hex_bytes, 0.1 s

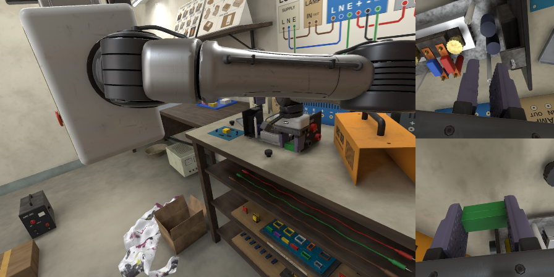R 226 331 663, 0 100 0, -60 0 80, 43. L 183 233 920, 0 100 0, -17 0 99, 16. Base. Camera 395, -6 37 93, 99 16 0

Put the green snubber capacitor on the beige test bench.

80A7FB89D800800800A4A7697208837F4810675D43800800800
